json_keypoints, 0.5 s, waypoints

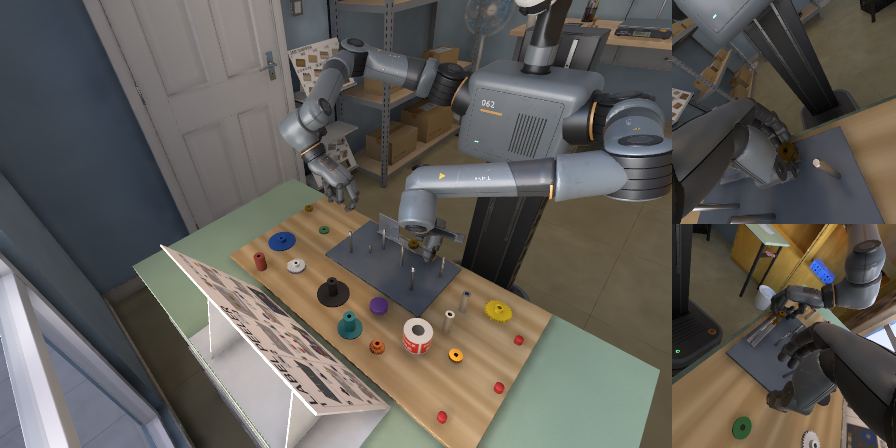R 528 -247 134, 0 0 -100, -15 99 0, 45, tips 17 16 124, 26 78 125, 6 78 124, -13 41 66. L 452 -3 46, 0 1 -100, 96 27 1, 31, tips 17 -23 123, 26 -71 124, 6 -71 124, -13 -40 66. Base. Camera 1032 287 662, -52 -57 -64, -70 71 -6
{"right": {"points": [527.1, -246.3, 254.1, 532.6, -278.8, 134.2, 522.5, -214.3, 134.0], "thumb": [16.7, 15.9, 123.8], "index": [26.3, 77.7, 124.7], "middle": [5.6, 77.7, 124.4], "ring": [-13.1, 40.5, 66.4]}, "left": {"points": [451.3, -3.8, 166.1, 476.6, 4.0, 46.3, 427.2, -9.9, 46.0], "thumb": [17.1, -22.9, 123.2], "index": [25.7, -70.6, 124.5], "middle": [5.6, -70.7, 124.2], "ring": [-13.1, -40.0, 65.9]}, "base": [0.0, 0.0, 0.000]}

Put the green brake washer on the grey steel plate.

{"right": {"points": [526.8, -246.2, 253.8, 532.3, -278.9, 133.9, 522.2, -214.2, 133.7], "thumb": [16.8, 15.7, 123.8], "index": [26.8, 77.7, 124.7], "ring": [-13.3, 40.0, 65.7]}, "left": {"points": [450.9, -1.7, 166.6, 464.5, 12.8, 46.7, 438.4, -16.0, 46.5], "thumb": [17.2, -28.1, 123.2], "index": [25.4, -65.9, 124.5], "middle": [5.6, -63.1, 124.3], "ring": [-13.1, -39.9, 66.5]}}
